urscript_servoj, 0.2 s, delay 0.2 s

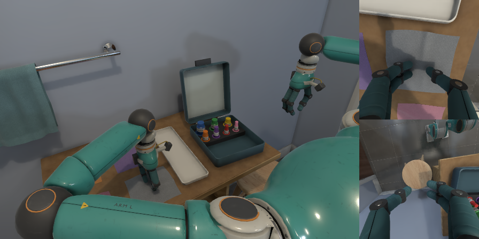R joints 124 115 -61 131 121 -101 -29, 351 -333 140, 0 1 -100, 17 98 1, 31, tips 0 -24 146, 12 23 147, -12 23 146. L joints 112 85 -66 122 -82 90 -121, 462 233 25, 2 0 -100, -99 10 -2, 26, tips 0 23 146, 12 -21 147, -12 -21 147. Torso joints 267. Camera -40 427 593, 71 -45 -54, -56 -83 -5
servoj([2.1724, 1.9994, -1.0733, 2.2930, 2.1034, -1.7591, -0.5145]) # right
rq_move(193) # right
set_thumb([0.000, -0.024, 0.146]) # right
set_index([0.012, 0.023, 0.147]) # right
set_middle([-0.012, 0.023, 0.146]) # right
servoj([1.9512, 1.4761, -1.1582, 2.1330, -1.4288, 1.5683, -2.1103]) # left
rq_move(201) # left
set_thumb([0.000, 0.023, 0.146]) # left
set_index([0.012, -0.021, 0.147]) # left
set_middle([-0.012, -0.021, 0.147]) # left
set_torso([0.267])

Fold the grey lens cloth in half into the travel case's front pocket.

rq_move(192) # right
set_thumb([0.000, -0.025, 0.146]) # right
set_index([0.012, 0.023, 0.146]) # right
set_middle([-0.012, 0.024, 0.146]) # right
servoj([1.9424, 1.4813, -1.1589, 2.1441, -1.4423, 1.5577, -2.1135]) # left
rq_move(202) # left
set_thumb([0.000, 0.022, 0.145]) # left
